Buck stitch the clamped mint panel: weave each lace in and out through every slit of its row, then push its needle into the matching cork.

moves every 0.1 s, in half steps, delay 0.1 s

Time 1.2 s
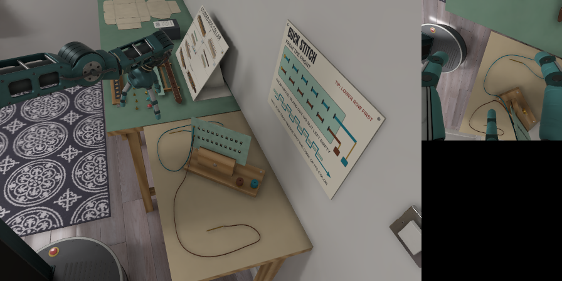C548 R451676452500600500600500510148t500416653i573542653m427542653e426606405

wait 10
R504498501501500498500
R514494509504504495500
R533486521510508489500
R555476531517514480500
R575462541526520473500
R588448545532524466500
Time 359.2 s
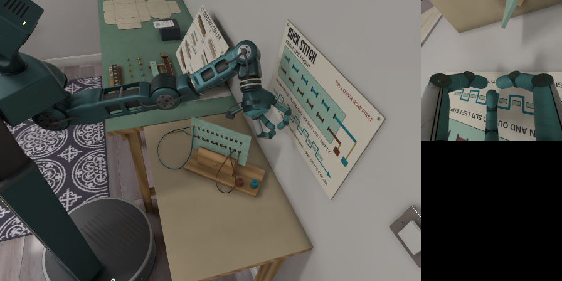C548 R559655399562575479553479583016t500484637i514508636m486508636e474639422

R521508474551530475500
R519512474551530477500
R515514475550530481500
R513518475552532483500
R511520475552534485500
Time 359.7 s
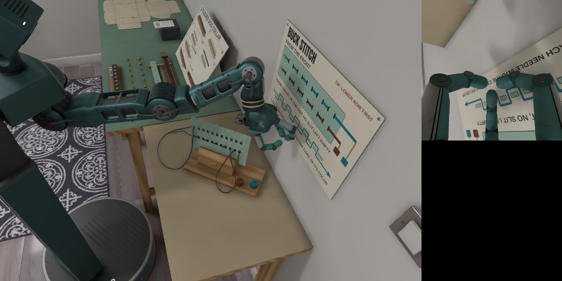C548 R565658393574567492562436546016t500484637i514508636m486508636e474638410

R507522477549532489500
R504514484533520493500
R501504494
hold
R498500502500500500500
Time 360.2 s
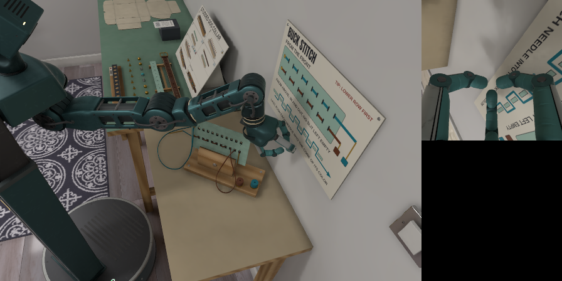C548 R566662389577563497563423513016t500484637i514508636m486508636e474641402

hold
hold
R501512490520514498500
R500524482542528498500
R498532478552534500500
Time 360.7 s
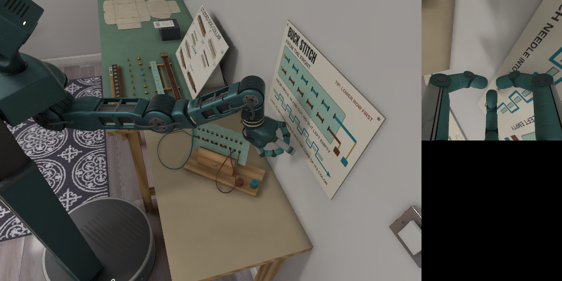C548 R566663388578563498563422500016t500484637i514508636m486508636e474642400

R494532477554536500500
R492532481554534504500
R490534485554532506500
R487532487553532508500
R485536488555532512500
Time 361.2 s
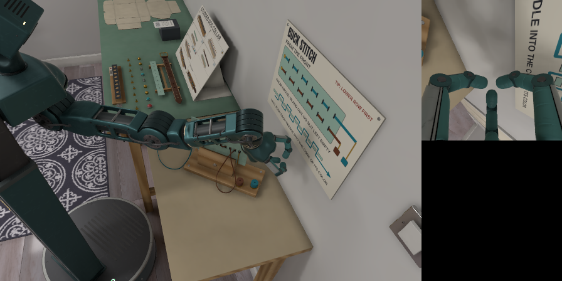C548 R564672383576565504556438445016t500484637i514508636m486508636e472647390

R483532490555530514500
R481532494553528516500
R478532496554528518500
R478530498554526518500
R476530499554524520500
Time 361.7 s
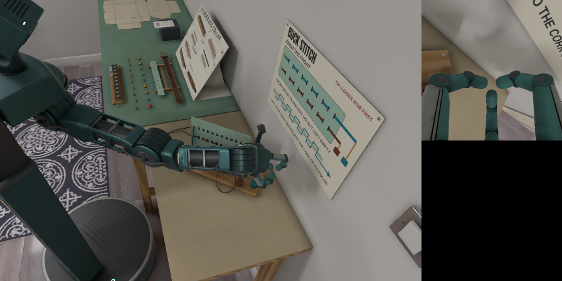C548 R559681381569570518541483410016t500484637i514508636m486508636e469656381

R474528503554522522500
R473524505556522522500
R473522507556520524500
R471520507556518524500
R469518509556514524500
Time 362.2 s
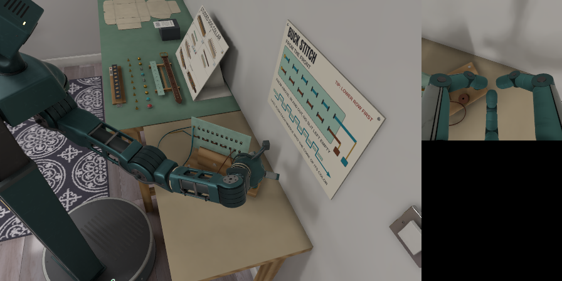C548 R552688383560569541519537409016t500484637i514508636m486508636e465667375

R469516511558512526500
R468512513555510528500
R467512511555508528500
R466510513558508526500
R468508513558506526500
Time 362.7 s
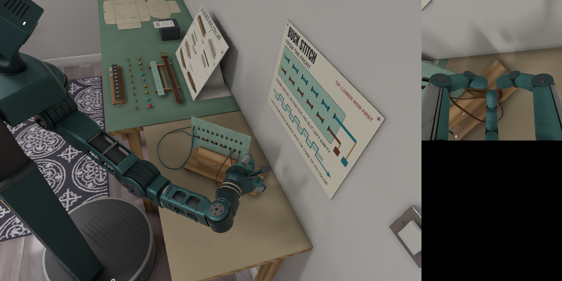C548 R543691386549555568496579439016t500484637i514508636m486508636e459680371

R468508513557502528500
R468508515557500528500
R468508517555500528500
R468510517553498528500
R470510517549498527500
